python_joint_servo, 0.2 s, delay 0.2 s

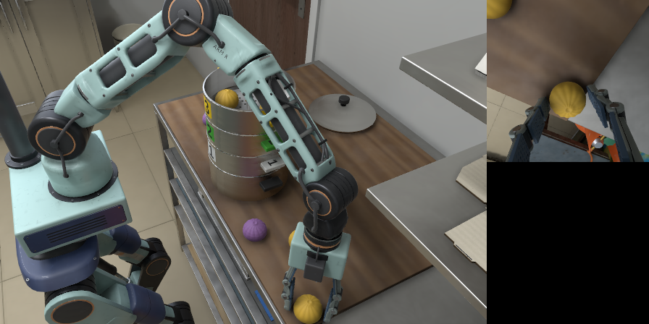R joints 24 48 -36 93 25 47 -112, 358 -430 39, -10 -10 -99, 71 -71 0, 66. Torso joints 346. Base. Camera 71 -755 789, 32 68 -67, 90 -43 -1
arm.servo_j([0.410, 0.846, -0.630, 1.628, 0.444, 0.814, -1.961])
arm.gripper.move(0.066)
torso.move(0.346)
base.move(0.000, 0.000, 0.000)

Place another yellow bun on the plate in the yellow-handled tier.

arm.servo_j([0.406, 0.831, -0.637, 1.627, 0.436, 0.828, -1.957])
arm.gripper.move(0.052)
